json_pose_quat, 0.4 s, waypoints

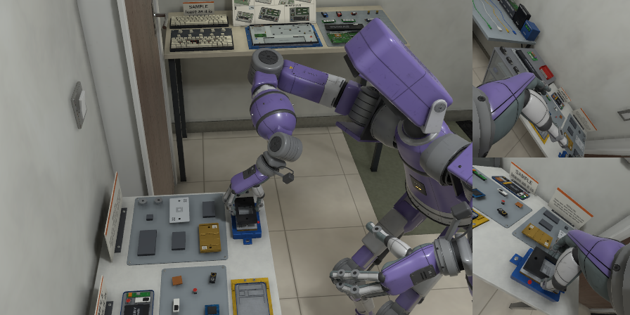R 493 -206 55, 0 1 -100, 89 -46 0, 51, tips 14 13 124, 23 79 125, 6 79 125, -10 43 56. L 547 233 342, 18 -93 -31, -91 -28 31, 96, tips 15 12 123, 21 -106 124, 4 -106 125, -13 -107 122. Base. Camera 1032 613 1029, -41 -66 -63, -85 53 -1
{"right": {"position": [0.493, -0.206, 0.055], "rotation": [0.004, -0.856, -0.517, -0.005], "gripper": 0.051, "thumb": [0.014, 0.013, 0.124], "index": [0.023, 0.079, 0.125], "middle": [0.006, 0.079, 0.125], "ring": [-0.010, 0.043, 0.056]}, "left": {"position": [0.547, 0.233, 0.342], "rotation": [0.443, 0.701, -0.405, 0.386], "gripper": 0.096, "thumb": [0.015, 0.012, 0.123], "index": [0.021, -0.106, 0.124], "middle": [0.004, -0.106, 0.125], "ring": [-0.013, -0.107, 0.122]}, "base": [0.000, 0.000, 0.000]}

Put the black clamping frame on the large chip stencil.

{"right": {"position": [0.493, -0.206, 0.051], "gripper": 0.036, "thumb": [0.015, 0.031, 0.121], "index": [0.023, 0.070, 0.124], "middle": [0.006, 0.069, 0.123]}}
